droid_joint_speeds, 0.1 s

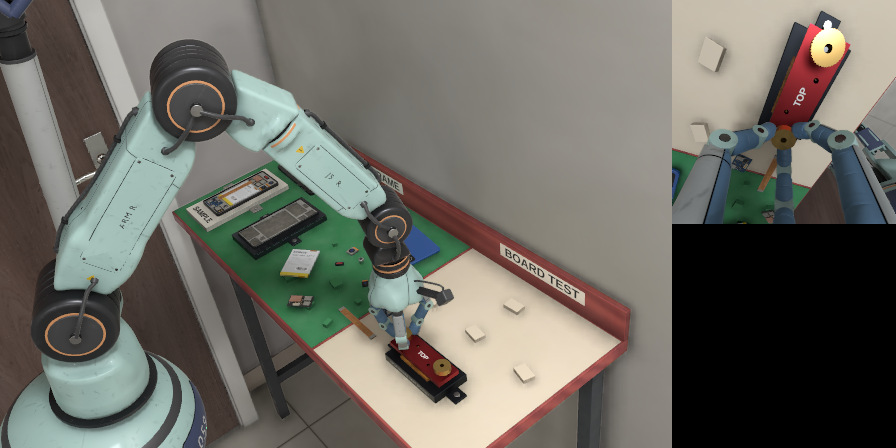R joints -9 29 112 -2 31 169, 437 71 55, 1 0 -100, -93 -37 0, 21, tips 0 -18 146, 16 9 146, -16 9 146. Torso joints 281. Base. Camera 400 -815 959, -3 81 -59, 98 -9 -18

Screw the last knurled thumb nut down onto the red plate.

[0.00, 0.00, 0.00, 0.00, 0.00, -0.62, 0.95, 0.000, -0.050, 0.020, 0.075, 0.031, 0.035, -0.061, 0.039, 0.026, 0.000, 0.000, 0.000, 0.00]
